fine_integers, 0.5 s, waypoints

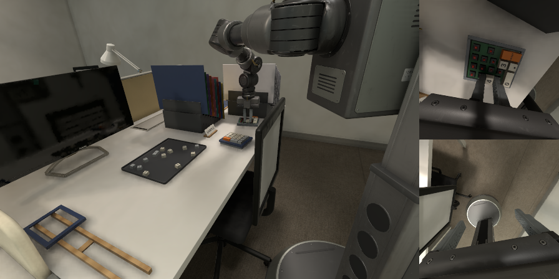R 351 -163 1034, 0 0 -100, 0 -100 0, 110. L 594 230 785, 0 0 -100, -37 -93 0, 18. Camera -436 486 1184, 90 -4 -43, -7 -100 -6
35100,-16318,103375,31416,-1,-3,11000,59400,22973,78469,-30839,5932,-1,1774

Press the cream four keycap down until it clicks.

35108,-16311,103375,31416,-4,-4,11000,59422,22966,79323,-30841,5933,-1,3274
